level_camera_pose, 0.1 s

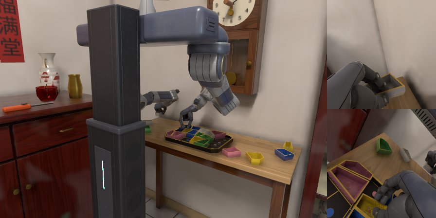R 138 392 1252, -2 100 -4, -88 0 47, 12, tips 15 33 125, 24 61 126, 6 60 125, -10 40 66, -21 39 59. L -4 385 1561, 10 87 48, 83 20 -53, 0, tips 15 -39 124, 23 -54 125, 7 -54 125, -10 -41 58, -21 -41 52. Base. Camera 452, 0 22 97, 100 -1 0
R535598563498600496412500547012t500500500i500500500m500500500r500500500l500500500 L499596640510587548583520447000t500500500i500500500m500500500r500500500l500500500 B500500500

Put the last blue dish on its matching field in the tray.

R543597557495600499426497567012m500499500 L505594631518587545572519433000t501486495i499507497m499507497r499499498
